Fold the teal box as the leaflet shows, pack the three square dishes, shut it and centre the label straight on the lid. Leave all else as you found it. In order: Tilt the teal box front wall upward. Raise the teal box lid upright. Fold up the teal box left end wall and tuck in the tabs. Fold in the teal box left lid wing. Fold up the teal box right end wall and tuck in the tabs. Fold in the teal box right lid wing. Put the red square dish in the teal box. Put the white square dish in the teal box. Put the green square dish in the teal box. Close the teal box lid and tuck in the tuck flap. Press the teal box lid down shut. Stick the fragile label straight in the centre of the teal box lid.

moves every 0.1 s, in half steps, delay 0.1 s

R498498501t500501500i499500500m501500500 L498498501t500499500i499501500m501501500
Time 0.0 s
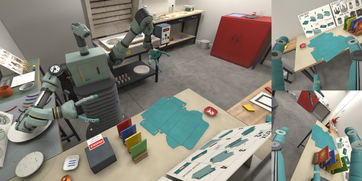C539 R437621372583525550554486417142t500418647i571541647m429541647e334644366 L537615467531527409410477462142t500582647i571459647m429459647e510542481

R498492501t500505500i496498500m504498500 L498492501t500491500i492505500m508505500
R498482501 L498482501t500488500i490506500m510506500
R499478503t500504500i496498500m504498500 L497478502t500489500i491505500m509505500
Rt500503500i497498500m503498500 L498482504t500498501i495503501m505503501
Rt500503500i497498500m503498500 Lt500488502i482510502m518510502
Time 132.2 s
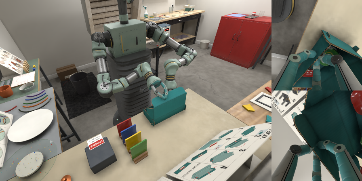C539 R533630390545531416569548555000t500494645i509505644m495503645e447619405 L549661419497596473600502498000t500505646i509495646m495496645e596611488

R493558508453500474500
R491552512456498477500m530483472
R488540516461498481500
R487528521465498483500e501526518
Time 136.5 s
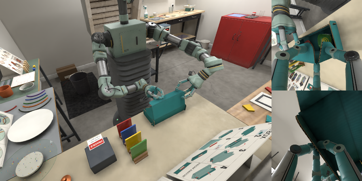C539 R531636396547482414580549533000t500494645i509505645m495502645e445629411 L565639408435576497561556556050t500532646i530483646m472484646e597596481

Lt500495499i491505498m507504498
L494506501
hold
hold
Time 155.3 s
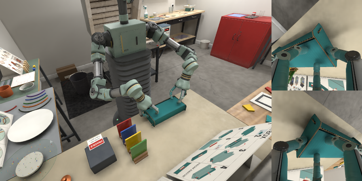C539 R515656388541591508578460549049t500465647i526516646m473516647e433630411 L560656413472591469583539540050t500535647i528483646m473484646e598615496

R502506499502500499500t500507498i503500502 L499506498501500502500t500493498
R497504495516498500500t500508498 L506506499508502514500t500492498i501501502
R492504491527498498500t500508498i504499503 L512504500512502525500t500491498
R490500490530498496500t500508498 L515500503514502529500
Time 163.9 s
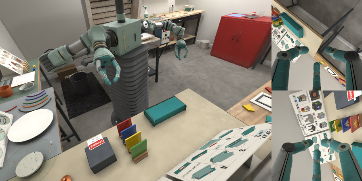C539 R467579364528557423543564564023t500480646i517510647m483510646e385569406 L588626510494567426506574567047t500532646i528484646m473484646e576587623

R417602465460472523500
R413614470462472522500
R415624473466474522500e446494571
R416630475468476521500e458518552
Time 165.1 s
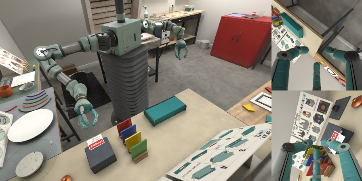C539 R434632350544525414502596528024t500480646i517510647m483510646e363573428 L588626510494567426506574567047t500532646i528484646m473484646e576587623

R453616495482484513500e599530392
R472572500488488507500
R489530502
hold
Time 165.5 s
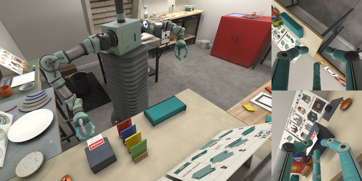C539 R425654348551518416492598516024t500480646i517510647m483510646e376578413 L588626510494567426506574567047t500532646i528484646m473484646e576587623

hold
hold
hold
hold
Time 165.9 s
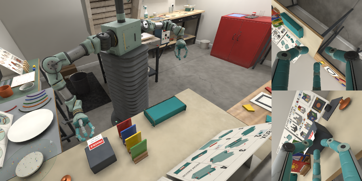C539 R424655348551517416491599514024t500480646i517510647m483510646e378578412 L588626510494567426506574567047t500532646i528484646m473484646e576587623

hold
R503498501 L501498502
hold
hold
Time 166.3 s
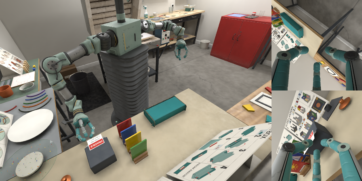C539 R424655348551517416491599515024t500480646i517510647m483510646e378578412 L588626510494567426506574567047t500532646i528484646m473484646e576587623

hold
R502498499
R512498484
R525496467501500502500
R532496456
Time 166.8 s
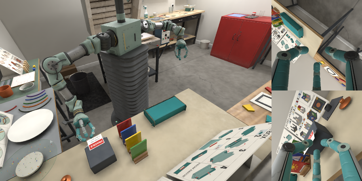C539 R425656347551517416491599515024t500480646i517510647m483510646e378579411 L589626510494567426506574567047t500532646i528484646m473484646e576587623

R529496455
R521498469
hold
hold
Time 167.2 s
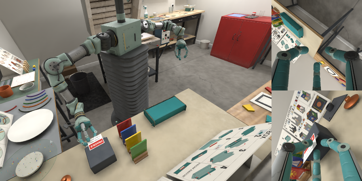C539 R430655340551518416490598515024t500480646i517510647m483510646e382580409 L589626510494567426506574567047t500532646i528484646m473484646e576587623

Rt500504500i497498500m503498500
R498496501t500505500i496497500m504497500
Rt500505500i496497500m504497500
Rt500505500i495497500m504497500
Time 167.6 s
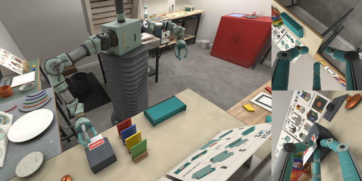C539 R430656340551518416490598515018t500483647i515509647m485509647e382580408 L588626510494567426506574567047t500532646i528484646m473484646e576587623

Rt500505500i495498500m504498500
Rt500505500i495498500m505498500
Rt500499500i495497500m505498500
Ri495497500m505497500
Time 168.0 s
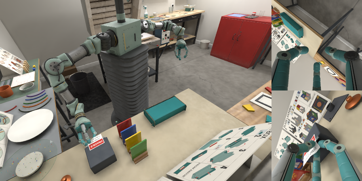C539 R430655339551518416490598515009t500487647i511506647m489506647e382580408 L589626510494567426506574567047t500532646i528484646m473484646e576587623

Ri495497500m505497500
Rt500503499i498498499m502498499
Rt500508497i494497495m506497495
R499496503i493497495m507497495
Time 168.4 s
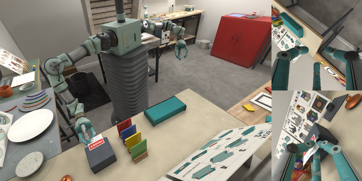C539 R430655339551518416490598515003t500486647i507503648m493503648e382580408 L589626510494567426506574567047t500532646i528484646m473484646e576587623

Rt500507497
Rt500507497i492497496m507497496
Rt500508496i491496495m508496495
R499496503t500509496i490495494m509496494
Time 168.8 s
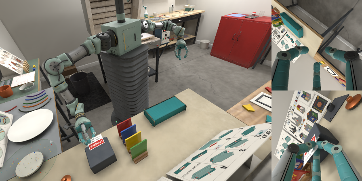C539 R430655339551518416491598515000t500489646i506502646m494503646e382580408 L589626510494567426506574567047t500532646i528484646m473484646e576587623

Ri489495494m510495494
hold
R498496504
hold
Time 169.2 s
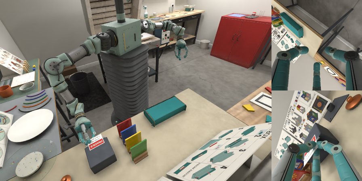C539 R430655339551518416491598515000t500489646i506502646m494502645e382579409 L589626510494567426506574567047t500532646i528484646m473484646e576587623

hold
hold
R499494503491500512500
R499492503483500526500
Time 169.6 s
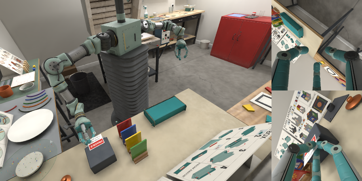C539 R430655339551518416491598515000t500490646i506502646m494502646e381579409 L589626510494567426506574567047t500532646i528484646m473484646e576587623

R500488504477500536500
R500486504474500543500
R500486504474500543500
R503486505472500544500
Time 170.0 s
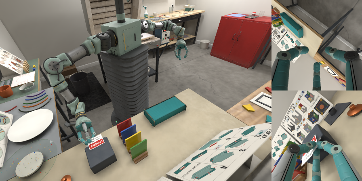C539 R430654339548517414475597506000t500490646i506502646m494502646e381579409 L588626510494567426506574567047t500532646i528484646m473484646e576587623

R503488505472500544500
R504488507472500544500t500508496
R504488507472500544500
R504488507475500545500
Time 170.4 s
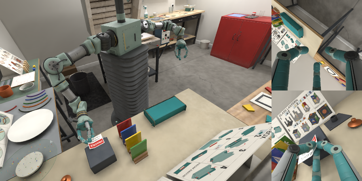C539 R430653339545516412456590494000t500490646i506502646m494503646e381579409 L589626510494567426506574567047t500532646i528484646m473484646e576587623

R504488507473498546500
R506488506472498544500
R506488506472500544500
R507486508474500543500
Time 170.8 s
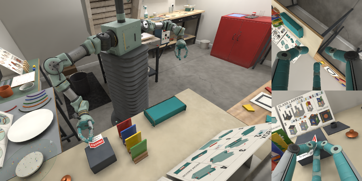C539 R431651340541513410434573481000t500490646i506502646m494503646e382579409 L588626510494567426506574567047t500532646i528484646m473484646e576587623

R504482507476500539500
R504480507481500532500
R503484505487500521500
hold
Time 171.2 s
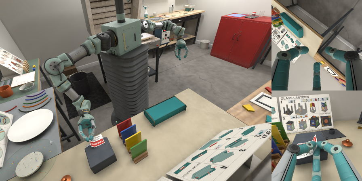C539 R432649341539510408420554472000t500490646i506502646m494503646e382580408 L589626510494567426506574567047t500532646i528484646m473484646e576587623

hold
hold
hold
hold
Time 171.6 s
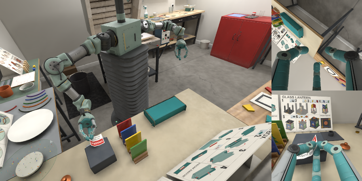C539 R432648341538509408418549471000t500490646i506502646m494503646e382579408 L589626510494567426506574567047t500532646i528484646m473484646e576587623

hold
R498496504
hold
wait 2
R495492503506500487500
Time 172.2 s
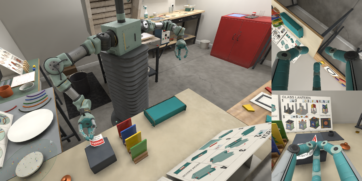C539 R432648341538509408418549471000t500490646i506502646m494503646e382579408 L589626510494567426506574567047t500532646i528484646m473484646e576587623

R494486501515500475500
R493482500520500463500
R493480500524500458500e475482517
R493478500524500458500e479480515
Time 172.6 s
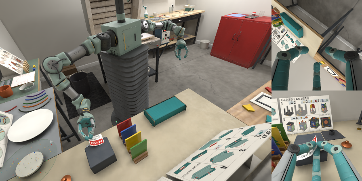C539 R432647341539511409423558474000t500490646i506502646m494502646e380578410 L589626510494567426506574567047t500532646i528484646m473484646e576587623

R492480502524500458500e480478514
R490478503524500458500e480478517
R491478505524500458500
R490478506526500457500
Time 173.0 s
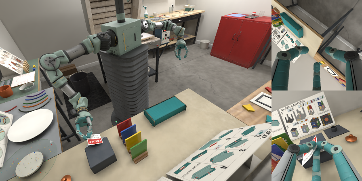C539 R431644341542514410438577483000t500490646i506502646m494502646e377575413 L589626510494567426506574567047t500532646i528484646m473484646e576587623

R491478508524500458500
R491478508524500458500
R491478505524500461500
R493484504518498471500
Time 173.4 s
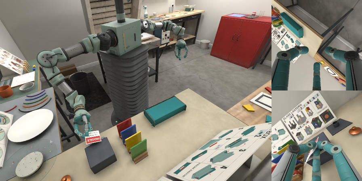C539 R429642341544516412455589493000t500490646i506502646m494502646e373572416 L589626510494567426506574567047t500532646i528484646m473484646e576587623

hold
hold
hold
hold
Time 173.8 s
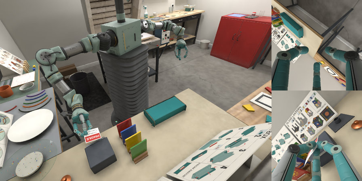C539 R429640342547517414468595501000t500490646i506502646m494502646e371571418 L589626510494567426506574567047t500532646i528484646m473484646e576587623

hold
R535466505504502500500
R572436509509504499500
R609412516513504499500
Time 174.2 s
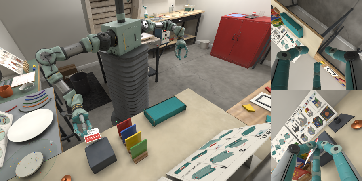C539 R429639342547517414469595502000t500490646i506502646m494502646e371571418 L589626510494567426506574567047t500532646i528484646m473484646e576587623

R625408524516502500500
R635414533518502499500
R639424540518502499500
R641436548518502499500
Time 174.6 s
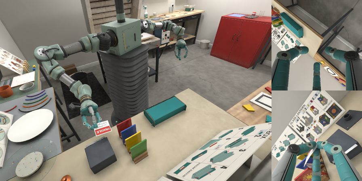C539 R447627344545524414469595510000t500490646i506502646m494502646e371568419 L589626510494567426506574567047t500532646i528484646m473484646e576587623

R642450554519502501500
R642462561517502502500
R642472566517502502500
R641484571517502502500
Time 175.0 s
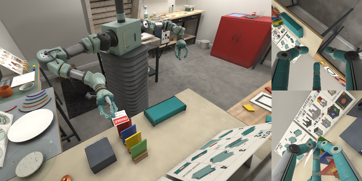C539 R466619350544530416470594518000t500490646i506502646m494502646e379572411 L589626510494567426506574567047t500532646i528484646m473484646e576587623

R640494574519504501500
R637506577519504501500
R635516581519504501500e663552431
R628530585516504500500
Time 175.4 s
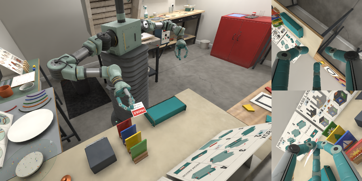C539 R488617361543538418470591527000t500490646i506502646m494502646e397580399 L589626510494567426506574567047t500532646i528484646m473484646e576587623

R623540588516504500500
R617552589516504500500
R611562591516504500500
R602574591516502500500
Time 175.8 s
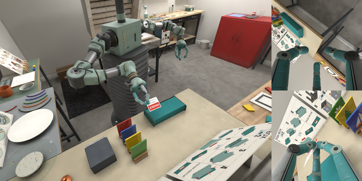C539 R508622373541546421471588537000t500490646i506502646m494502646e423589391 L589626510494567426506574567047t500532646i528484646m473484646e576587623

R593584592516502500500
R583594591516502500500e624574527
R571596586516504500500
R549574564
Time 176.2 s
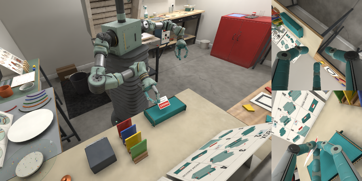C539 R526636389540554426471584546000t500490646i506502646m494502646e444601393 L589626510494567426506574567047t500532646i528484646m473484646e576587623

hold
hold
hold
R497500502
